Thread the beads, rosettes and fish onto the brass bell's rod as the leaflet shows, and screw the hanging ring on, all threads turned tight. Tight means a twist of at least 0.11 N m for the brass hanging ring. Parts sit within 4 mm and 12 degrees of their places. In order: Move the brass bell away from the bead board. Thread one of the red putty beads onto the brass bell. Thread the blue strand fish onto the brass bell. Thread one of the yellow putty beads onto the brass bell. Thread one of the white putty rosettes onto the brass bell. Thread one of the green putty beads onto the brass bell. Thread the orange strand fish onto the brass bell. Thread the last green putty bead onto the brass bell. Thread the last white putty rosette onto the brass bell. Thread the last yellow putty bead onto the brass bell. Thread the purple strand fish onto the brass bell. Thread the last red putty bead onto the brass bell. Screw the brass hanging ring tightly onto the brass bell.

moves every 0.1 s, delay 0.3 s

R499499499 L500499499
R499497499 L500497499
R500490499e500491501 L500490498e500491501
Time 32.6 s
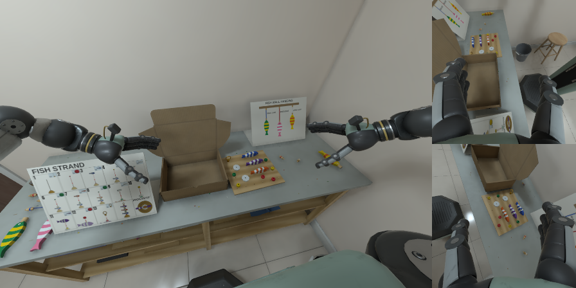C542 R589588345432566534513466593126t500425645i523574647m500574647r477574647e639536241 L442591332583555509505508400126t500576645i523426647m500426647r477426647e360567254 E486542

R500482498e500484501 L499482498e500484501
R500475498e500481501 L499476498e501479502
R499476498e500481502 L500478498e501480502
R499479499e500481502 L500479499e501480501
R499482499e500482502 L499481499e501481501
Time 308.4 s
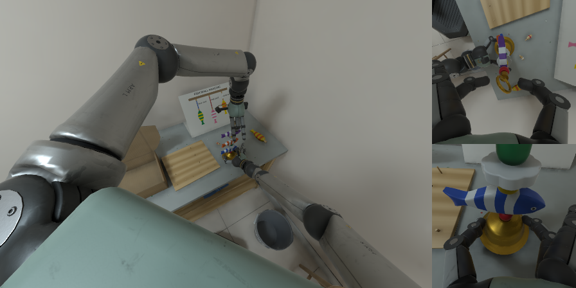C552 R521695382458549576584490553063t500458646i523603628m500539647r477603628e573614269 L520630384501600499483501598046t500532629i523399631m500469631r477397629e462536342 E523552

L500500499
hold
hold
Lt500496500i500498498m500502500
Lt500493500m500505500
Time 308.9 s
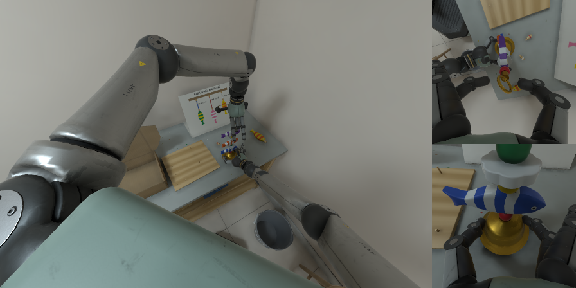C552 R521696382458549576584490553064t500458646i523603628m500539647r477603628e572615270 L521630384501600499483501599046t500532629i523399631m500469631r477397629e462537342 E523552

Lm500505500
Li500498498m500505500
Lt500497500m500505500
Lm500505500
Lt500498500m500505500
Lt500497500m500505500
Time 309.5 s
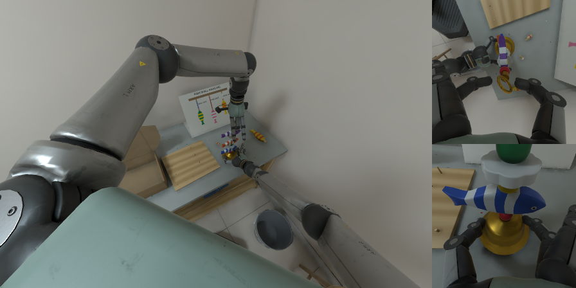C552 R521696383458549576584490553064t500458646i523603628m500539647r477603628e572615270 L521630384501600500483501599034t500526629i523400631m500475631r477397629e462537342 E523552

Lt500497499m500505500
Lt500496499m500505500
Lt500496499m500505500
Lm500505500
Lt500496500m500505500
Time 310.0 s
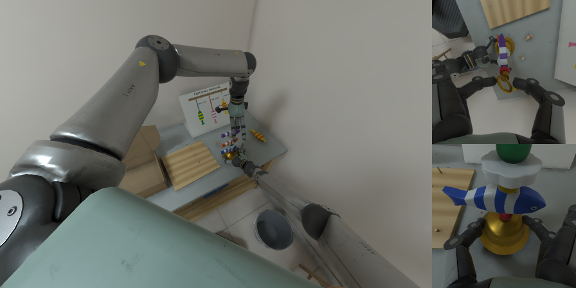C552 R521696382458549576584490553064t500458646i523603628m500539647r477603628e572615270 L520630384501600500483501599024t500523629i523400631m500481631r477397629e462536342 E523552

Lt500496500m500500499
Lt500496500m500499500
Lt500496500
Lt500496500
Lt500499499m500504498
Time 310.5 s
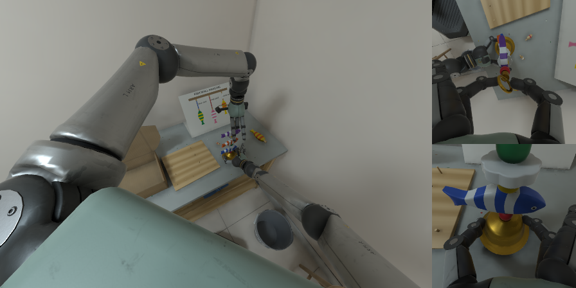C552 R521696383458549576584490553064t500458646i523603628m500539647r477603628e572615270 L521630384501600500483501599014t500517629i523400631m500486631r477397629e462536342 E523552

Lt500495496i500501500m500512494r500504503
Lt500490493i500503503m500518489r500506505
L500499499500501500500t500493495i500506505m500513492r500506505
L500500499500505500500t500494498i500506504m500506498r500506505
L499499499500510500500t500498501i500506504m500501502r500506505
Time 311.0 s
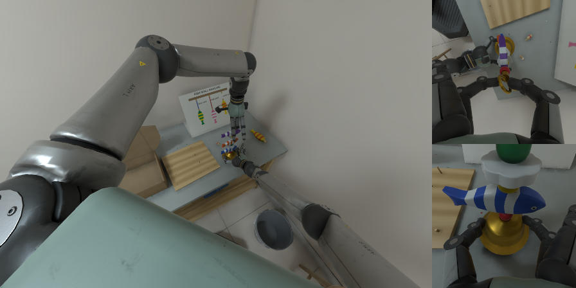C552 R521696382458549576584490553064t500458646i523603628m500539647r477603628e572615270 L521630384501600499483501599005t500514628i523402633m500491628r477400631e462536342 E523552

L499499499500517500500t500497500i500505503m500502501r500507505
L500499499500522500500t500501502i500489491m500498504r500492493
L500500499500519500500t500497502m500500504
L500500499500513500500
L499501499500507500500t500495501
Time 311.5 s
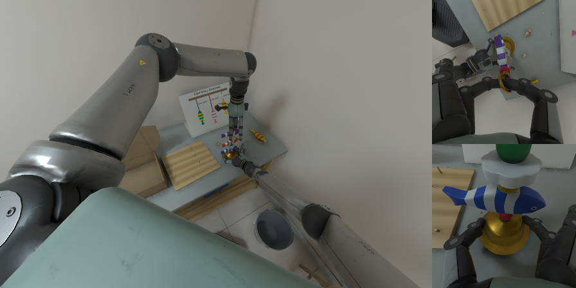C552 R521696382458549576584490553064t500458646i523603628m500539647r477603628e572615269 L520630384500600499507501600000t500510627i523408638m500495628r477407637e463535342 E523552

Lt500497498i500499499m500504498r500499500
Lt500492495i500504504m500511493r500504504
Lt500488491i500506505m500518487r500506505
L500501499500501500500i500506505m500518487r500508507
L500500499500506500500i500506505m500518488r500507505
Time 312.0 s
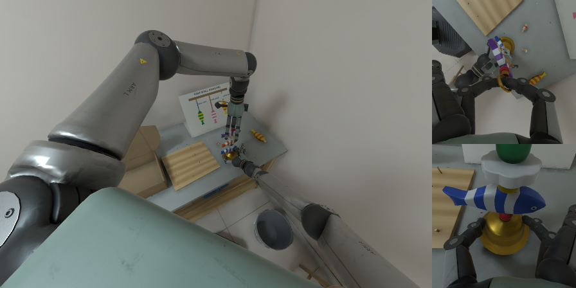C552 R521696383458549576584490553064t500458646i523603628m500539647r477603628e572615270 L520630384500600499519501598000t500509630i523398630m500495630r477397629e463534342 E523552

L500500499500514500500i500507505r500506505
L500500499501524500500r500507505
L499500499500532500500i500506504r500507504
L500500499500528500500i500506504r500504503
L500500499500519500500i500506504r500503502
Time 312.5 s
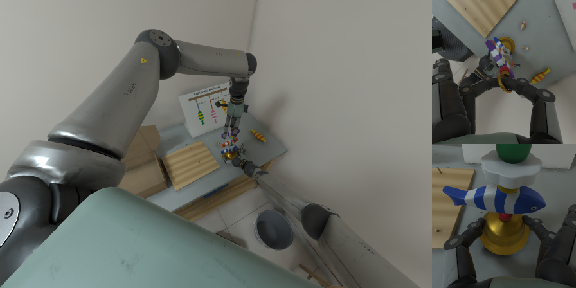C552 R521696383458549576584490553064t500458646i523603628m500539647r477603628e572615270 L520630384500600499534501594000t500508628i523408638m500496629r477408638e464534342 E523552

R500504498 L499500499500510500500r500504502
Li500502501r500501500
Lr500501500
Lr500503501
Lm500517488
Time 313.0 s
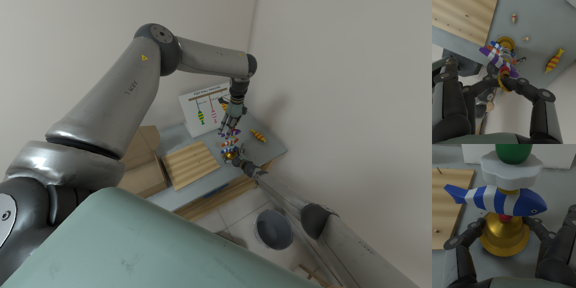C552 R520696383458549577584490553063t500458646i523603628m500539647r477603628e572615270 L520630384500600499565501576000t500508628i523415643m500496629r477415642e465531341 E523552

Lt500497497i500495497m500507494r500497498
Lt500513502i500489493m500487501r500487492
Lt500520502i500488492m500473503r500483489
L500499500t500525504i500491493m500471504r500485489
Lt500527504i500494495m500467505r500491492
Lt500521503r500495496
L500500499t500509501m500495500
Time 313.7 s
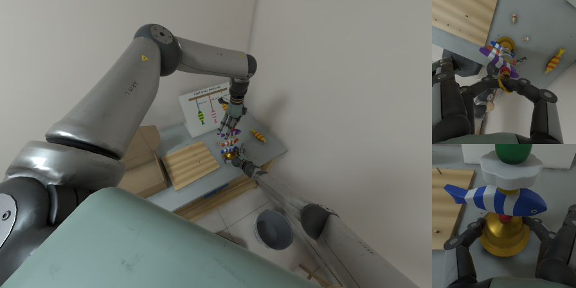C552 R520696383458549577584490553063t500458646i523603628m500539647r477603628e572615270 L520630384500600499565501576010t500516628i523405636m500488628r477404635e465531341 E523552

L500498499t500501501m500502500
L500488499t500497499i500496496m500504500
L500478499m500503500
L500471498
L500469494i500496497
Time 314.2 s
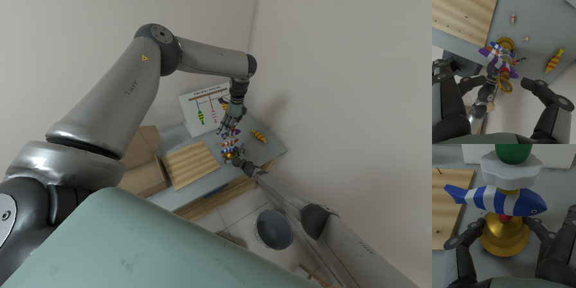C552 R520696383458549577584490553063t500458646i523603628m500539647r477603628e572615269 L520629384500600499566501576054t500537631i523404635m500465632r477397629e464530340 E523552

L497474483500500500500
L495481470i500497497
L493487460i500496496
L492490455
L493492457i500498498
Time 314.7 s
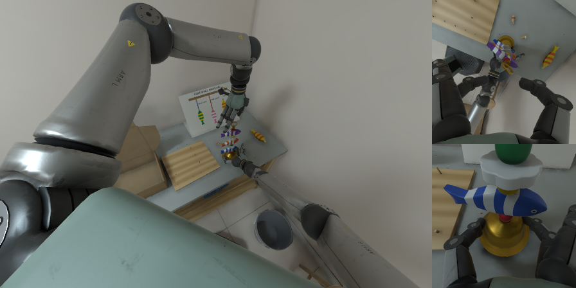C552 R520696383458549577584490553063t500458646i523603628m500539647r477603628e572615269 L520616381500600500566500575050t500534630i523402634m500467632r477397629e461522339 E523552

L495493463e486493498
L497495473e492494498
L498497482i500496497e495497499
L499499491
Li500495496
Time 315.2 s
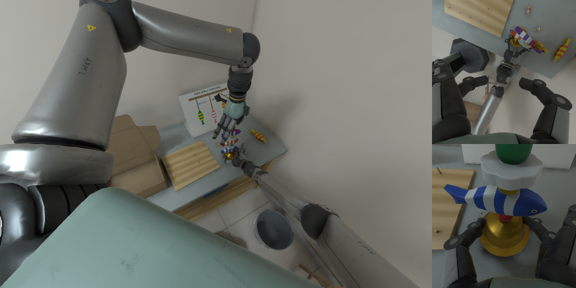C552 R521696383458549577584490553063t500458646i523603628m500539647r477603628e572615270 L516610358500600500566500575050t500534630i523404635m500467632r477397629e447516338 E523552

L500499499i500496496
Li500496497
Rt500489500m500510500
Rt500480498m500514500
Rt500478497m500514500
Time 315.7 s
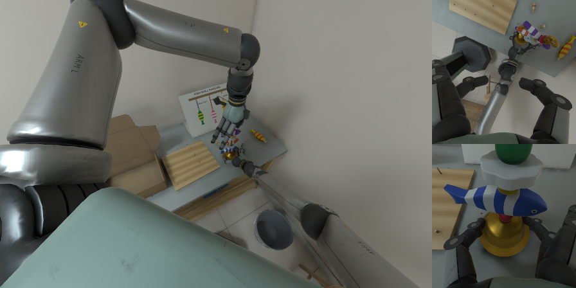C552 R520696383458549577584490553063t500458646i523603628m500539647r477603628e572615270 L515610355500600500566500575050t500534630i523401632m500467632r477397629e446516338 E523552

Rt500478495m500514499
Rt500487498m500507500
Rt500500501m500503500
Rt500508502m500499500
Rt500510502
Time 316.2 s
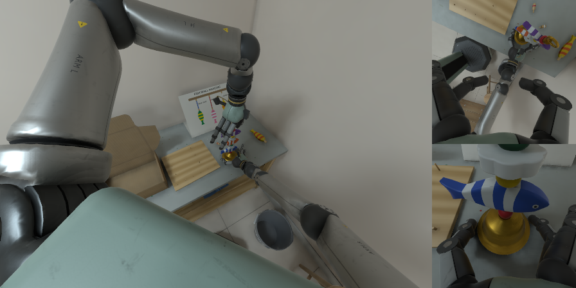C552 R521697382458550576584490553104t500434643i523603628m500556647r477603628e571615269 L515610354500600499566501575050t500534630i523398629m500467632r477397629e446516337 E523552

hold
hold
R506496489
R512493478
R516492471t500501500
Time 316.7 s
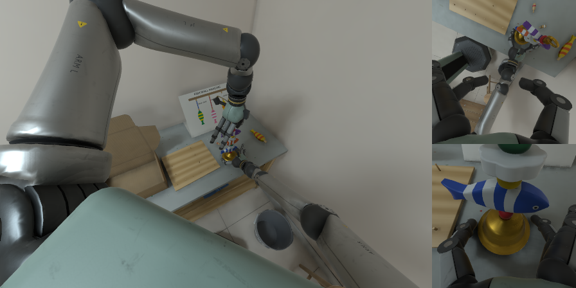C552 R521697382458550576584489553098t500440645i523603628m500556647r477603628e572615269 L515610354500600499566500575050t500534630i523397629m500467632r477397629e446516338 E523552

R515491470t500501500
R518487466e540497476
R520482463e543493473
R520480463e539491471
R517481466e532491474
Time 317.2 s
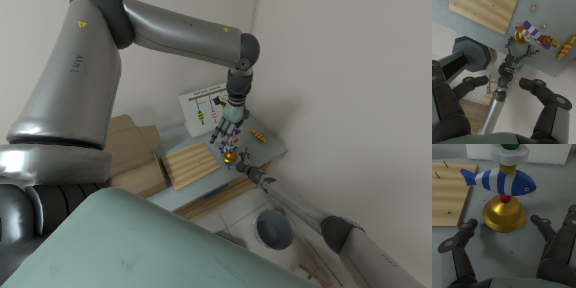C552 R527693369458550576584489553096t500442645i523603628m500556647r477603628e592616257 L515610354500600499566500575050t500534630i523397629m500467632r477397629e446516338 E523552

R513486475e522492481
R509491483e514495488
R504495492
hold
hold
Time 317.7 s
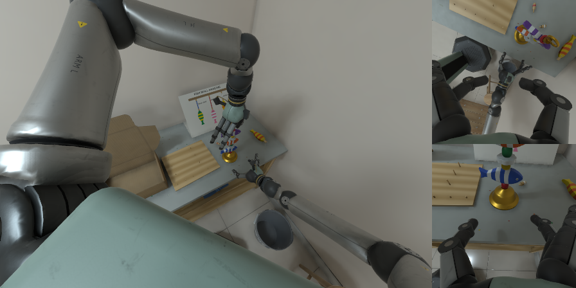C552 R537684353458550576584489553096t500442645i523603628m500556647r477603628e608611244 L515610354500600499566501575050t500534630i523397629m500467632r477397629e446516338 E523552

hold
hold
hold
hold
hold
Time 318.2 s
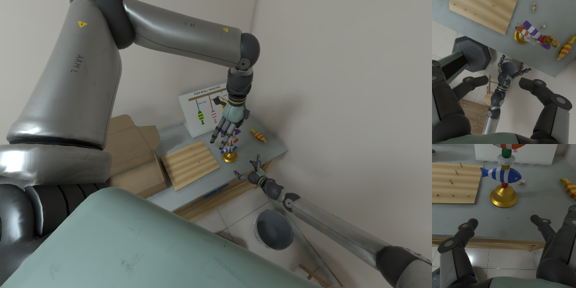C552 R538684352458550576584489553096t500442645i523603628m500556647r477603628e609611243 L515610354500600499566501575050t500534630i523397629m500467632r477397629e446516338 E523552

hold
hold
hold
hold
hold
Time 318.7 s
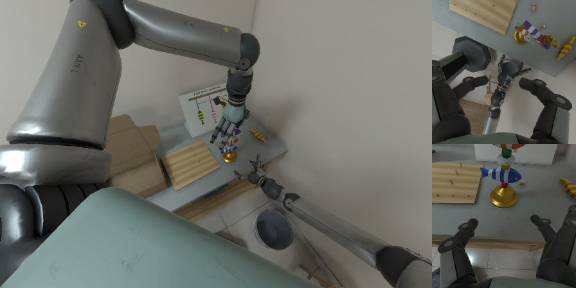C552 R538684352458549576584489553096t500442645i523603628m500556647r477603628e609611244 L515610354500600499566501575050t500534630i523397629m500467632r477397629e446516338 E523552

done
